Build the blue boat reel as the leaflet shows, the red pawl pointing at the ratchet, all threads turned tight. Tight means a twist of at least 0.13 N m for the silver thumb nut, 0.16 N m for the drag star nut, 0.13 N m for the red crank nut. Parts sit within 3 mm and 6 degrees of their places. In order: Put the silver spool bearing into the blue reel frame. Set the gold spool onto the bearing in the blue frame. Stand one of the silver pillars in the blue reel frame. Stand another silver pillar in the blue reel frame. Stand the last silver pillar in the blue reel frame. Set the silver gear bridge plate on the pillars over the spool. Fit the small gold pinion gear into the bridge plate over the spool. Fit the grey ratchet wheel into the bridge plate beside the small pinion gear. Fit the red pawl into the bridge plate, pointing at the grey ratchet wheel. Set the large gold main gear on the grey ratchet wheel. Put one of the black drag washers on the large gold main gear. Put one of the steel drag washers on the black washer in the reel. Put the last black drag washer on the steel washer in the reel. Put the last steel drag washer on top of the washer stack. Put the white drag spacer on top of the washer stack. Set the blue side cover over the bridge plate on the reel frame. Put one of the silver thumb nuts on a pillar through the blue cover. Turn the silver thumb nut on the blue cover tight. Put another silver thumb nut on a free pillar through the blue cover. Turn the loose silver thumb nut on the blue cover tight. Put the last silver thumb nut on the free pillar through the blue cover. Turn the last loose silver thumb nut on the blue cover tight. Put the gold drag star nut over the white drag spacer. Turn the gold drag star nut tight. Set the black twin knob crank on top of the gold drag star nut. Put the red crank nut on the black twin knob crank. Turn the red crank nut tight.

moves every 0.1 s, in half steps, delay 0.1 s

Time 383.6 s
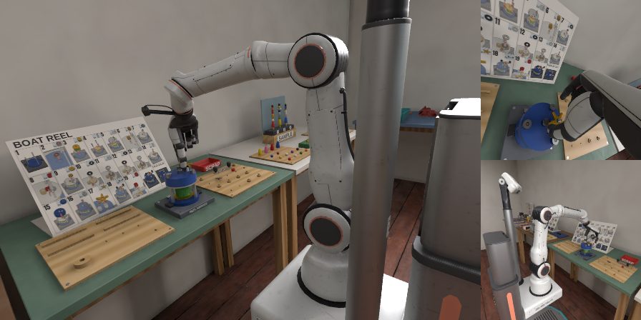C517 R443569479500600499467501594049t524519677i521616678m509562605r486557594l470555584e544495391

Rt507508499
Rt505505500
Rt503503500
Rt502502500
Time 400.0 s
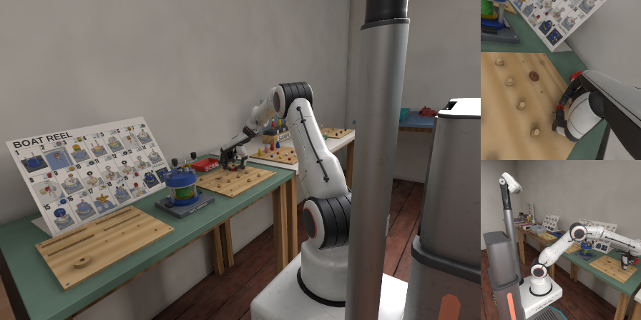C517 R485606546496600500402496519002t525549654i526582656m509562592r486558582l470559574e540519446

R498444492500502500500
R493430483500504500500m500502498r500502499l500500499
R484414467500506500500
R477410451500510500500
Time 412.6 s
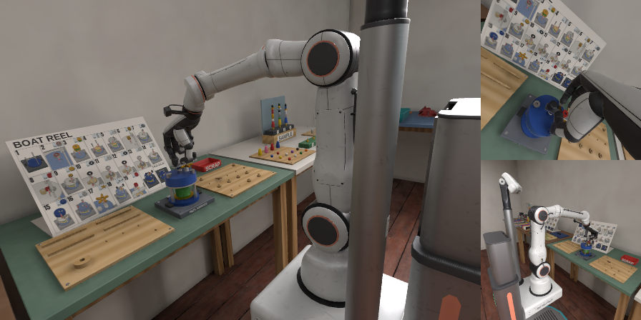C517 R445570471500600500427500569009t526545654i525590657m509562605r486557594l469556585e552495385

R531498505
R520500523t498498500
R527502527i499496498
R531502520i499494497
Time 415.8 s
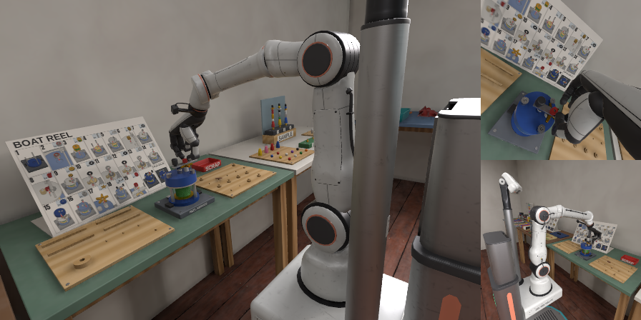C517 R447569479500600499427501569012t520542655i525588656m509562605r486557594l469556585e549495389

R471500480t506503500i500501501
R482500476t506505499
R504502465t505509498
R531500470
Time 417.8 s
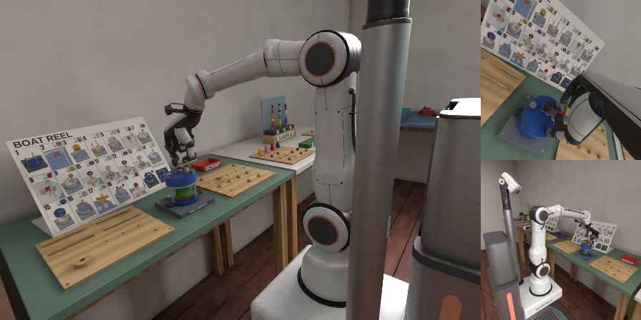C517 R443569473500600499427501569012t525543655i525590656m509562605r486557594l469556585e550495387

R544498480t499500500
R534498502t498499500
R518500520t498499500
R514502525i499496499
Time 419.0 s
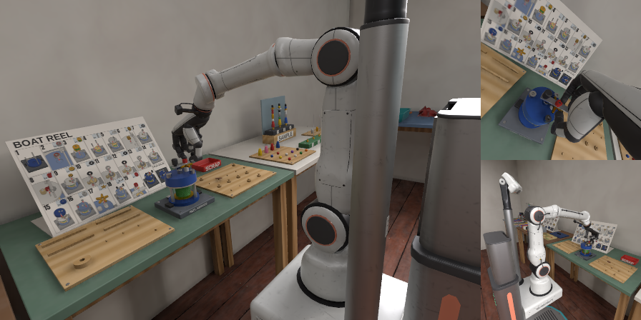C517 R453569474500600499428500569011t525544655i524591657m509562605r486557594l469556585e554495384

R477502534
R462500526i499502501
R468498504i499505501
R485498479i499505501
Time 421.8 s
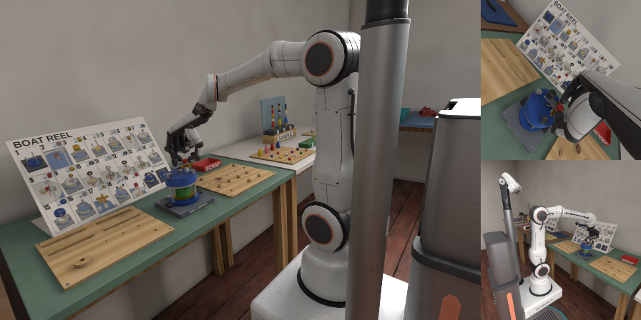C517 R447569475496600501405495530011t525544655i525590656m509562605r486557594l469556585e548495390

R500498500498464501500
R502500501498466501500
R501502502498466501500
R500502500500474500500
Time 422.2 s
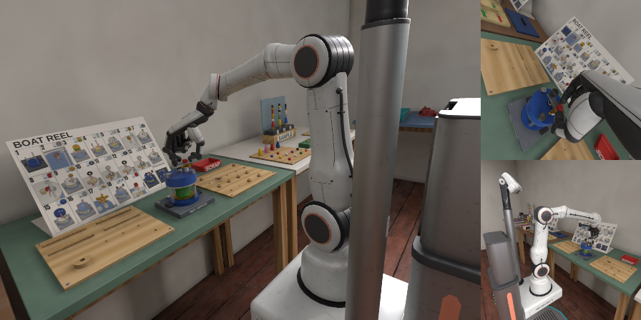C517 R447569475494600500400494504011t525544655i525590656m509562605r486557594l469556585e544495397

R502500499
hold
R502498499498500501500
hold
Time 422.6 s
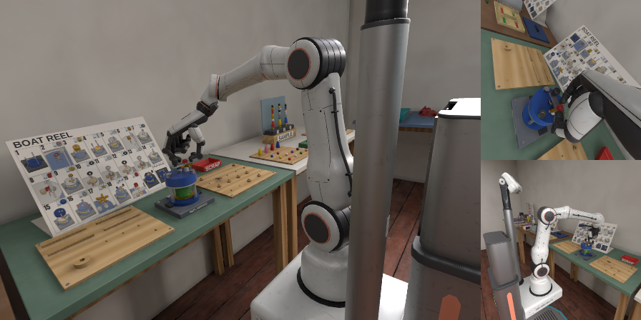C517 R447569475494600499400494496011t525544655i525590656m509562605r486557594l469556585e543496398

Rt500501500
Rt500506500i500495500
hold
R501500498i500495500
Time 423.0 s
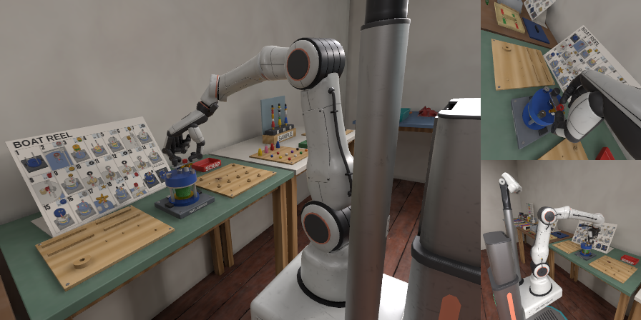C517 R447569475494600499400494495006t525547655i525587657m509562605r486557594l469556585e543496398

Rt500502500i501495500
Rt500500498i501497498r500500499
Rt501507495i502491495m500500497r500500496l501500497
Rt502514493i503486492m500499495l501501496
Rt502514493i503485492r500500496
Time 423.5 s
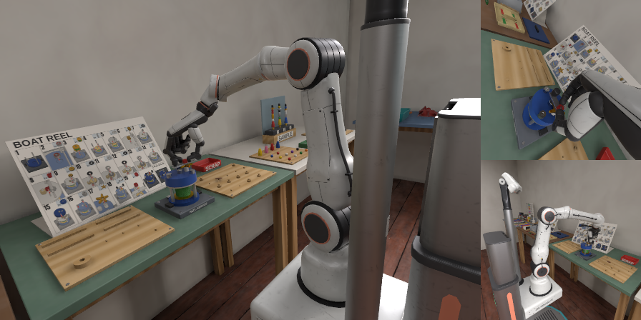C517 R447570475494600499400494496001t525550653i526584656m509562603r486557591l470556583e543496398

R502498499500508500500t501516493i502484492m500500495r500500496l501501496
R502500499500524500500i502484492m500500495r500500496
R503500497502534499500m500500496r500501496l501501497
R504500499502536499500t502516493m500500496r500501496l500501497
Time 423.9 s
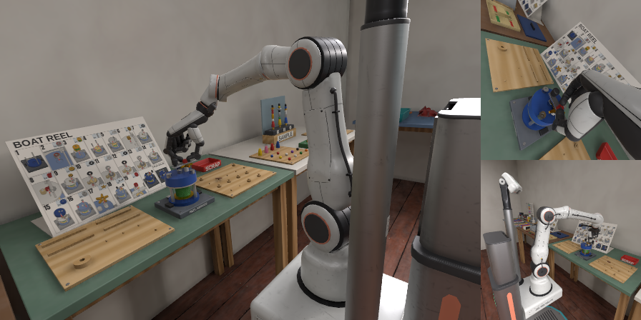C517 R447570475495600499400495507000t524550654i526583655m509561596r486557587l470557578e545495394

R504502499500536500500m500500496r500501496l500501497
R504502499500536500500
R504502499502538499500t505516492m500501497r499501497l500501497
R504502499502538499500
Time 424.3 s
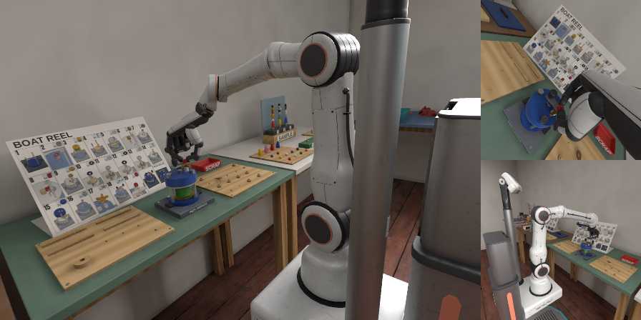C517 R447570474495600500406495534000t522551654i526583656m509561592r486558582l470558575e549495389

R504502499500536500500
R504502499500536500500m500502498r500502498
R502502499502528499500
R502502499
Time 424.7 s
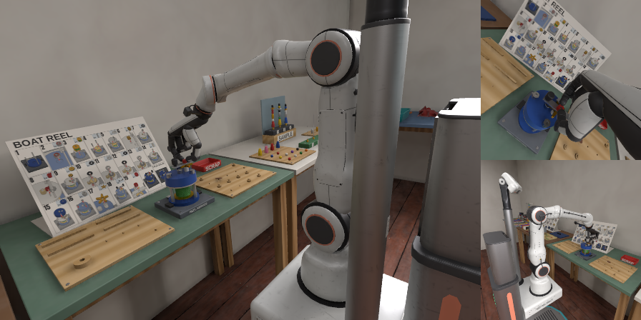C517 R447570475496600502418495557001t520551654i526583656m509563589r486560580l469559573e552495385

hold
Rt508516492i503485493r499501500
hold
R501502498500510500500
R501502498500524500500
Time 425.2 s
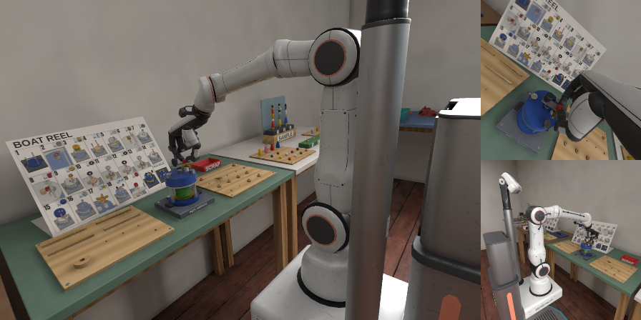C517 R448570475496600502421495561001t521550654i527582655m509564589r485561580l469559573e553495385

R501502498500534500500
R501504496500536500500
R501502496500528500500t508517492
R499502496
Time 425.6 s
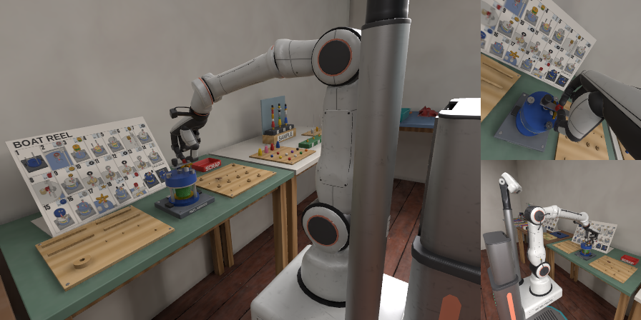C517 R448570475496600503437495577001t521551654i527582655m509564589r485561580l469559573e554495384

hold
hold
R499504496499516498500
R498504494499532498500
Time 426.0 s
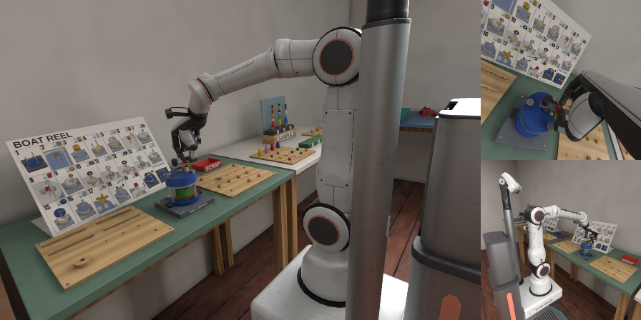C517 R448570475496600504440495580001t522551654i527582656m509564589r485561580l469559573e554495384

R498504494499536498500
R499506496499534498500
R499506498499522498500t508516492
hold
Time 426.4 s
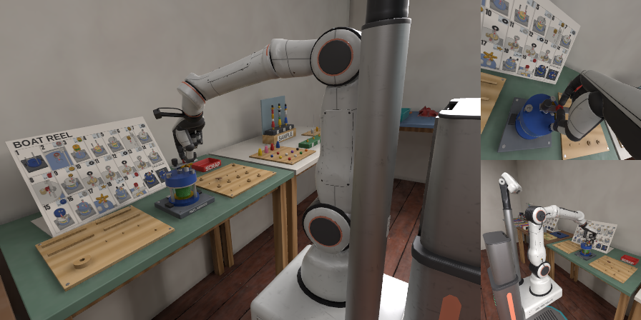C517 R448569475497600504462495592001t522551654i527582656m509564589r485561580l469559573e552495386

hold
R499506498499516498500
R499506498499530498500
R499506498499524498500
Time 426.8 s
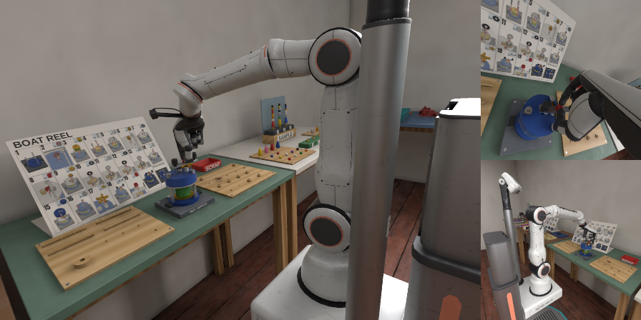C517 R448569475498600504469495595001t523551654i527582656m509564589r485561580l469559573e551495387

hold
hold
R500506500499516498500
R499506498500530500500t509517492
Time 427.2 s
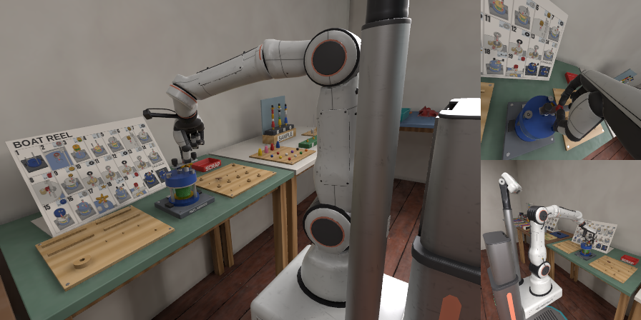C517 R448569474498600505477495597001t523551654i527582656m509564589r485561580l469559573e549495388

R499506498500522500500
R500506500499510498500
hold
hold
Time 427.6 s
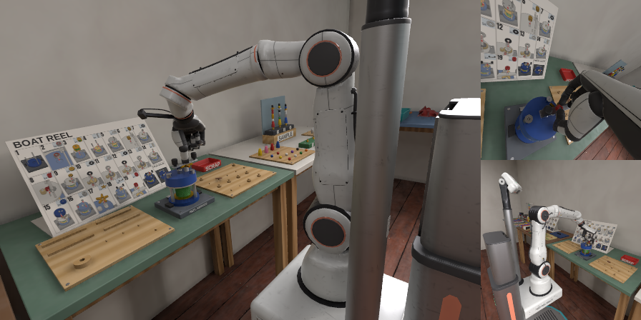C517 R448569474499600505490495599002t523550654i527582656m509564589r485561580l469559573e547495388

R498504501t507513494i501489494
Rt502504498i500496498
Rt500499500i500501500
Rt500499500
Rt500498500i500503500
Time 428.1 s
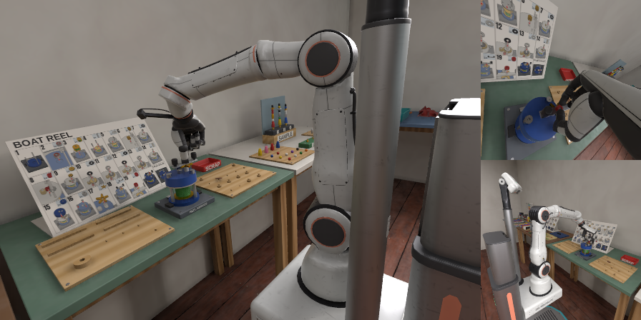C517 R448569474499600505490495599003t523549654i527583656m509564589r485561580l469559573e547495389

R502502499t501498500i500503500
Rt501495500i500506500m500499503r500499502l500499502
Rt501494501i499505501m500499508r500498506l500498505
Rt501497501m500497510r500498505
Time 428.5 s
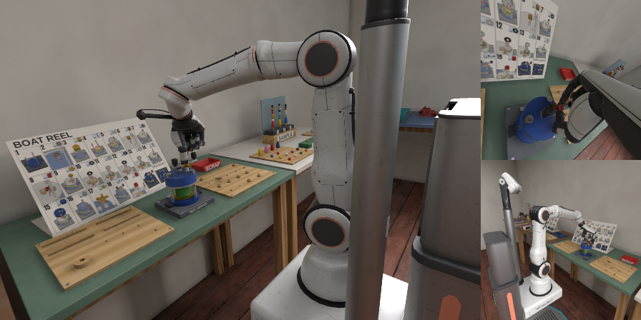C517 R448570474499600505490495599011t524544654i526589656m509563593r486559582l469558575e547495389

Ri499501500m500499510r500498509l501498507
Ri499500500m499500508l501499506
Rr500499507l501499506
Rm500500503r500500503l501500503
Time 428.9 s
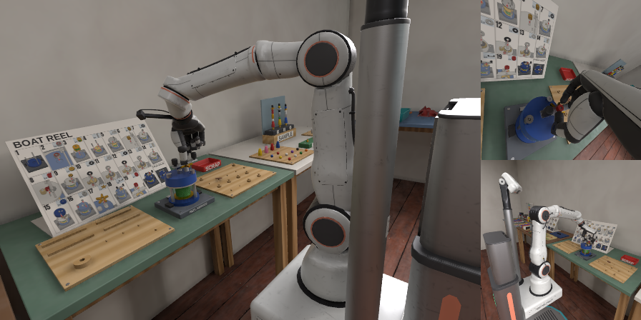C517 R448570474499600505490495599011t524543655i525590657m509562604r486557592l469556583e547495389

Rr500500502
hold
hold
R502484499
R502466499t500497500i499503500
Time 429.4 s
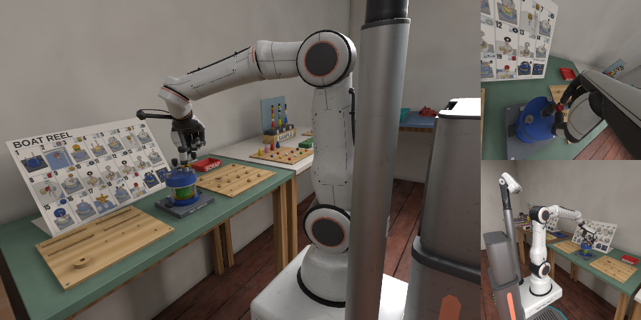C517 R448569474499600505490495599011t524543655i525590657m509561605r486557594l470556584e547495389

R507444502t500492500i499508500
R516432506t498487503i498513503
R533428511498500501500t496486510i497513509
R553432517i498509509
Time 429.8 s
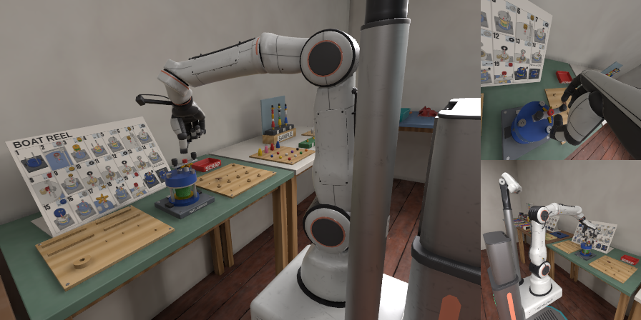C517 R451555476499600505490495599031t522530659i523603661m509561605r486557594l470556584e549495387

R575448527498500499500
R590462534498500499500
R599478537496500499500t500501500
R601492536496500499500t500500501
